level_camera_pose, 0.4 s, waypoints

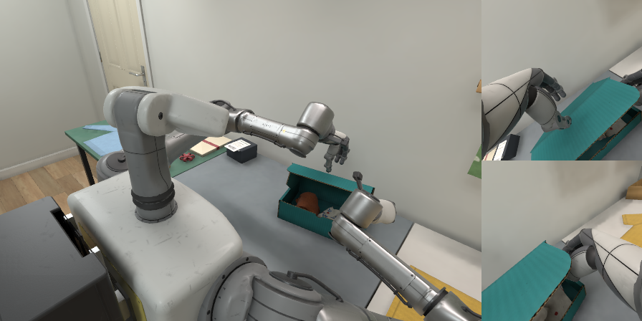R 412 578 684, 0 67 74, 99 8 -7, 2, tips 18 48 132, 24 68 135, 7 64 135, -11 60 131. L 309 464 764, 10 99 9, -71 14 -69, 44, tips 14 -21 134, 25 -81 135, 7 -81 135, -11 -81 132. Base. Camera 724, 0 51 86, 100 -1 0
R603645421500567574599508493002t500500500i500500500m500500500r500500500 L577616441510599509429514431044t500500500i500500500m500500500r500500500 B500500500

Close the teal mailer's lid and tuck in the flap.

R603645421500567575599508493000t501510496i500497499m500494498 L575617439507599509438512422057t499508500i500492500m500492500r500492500
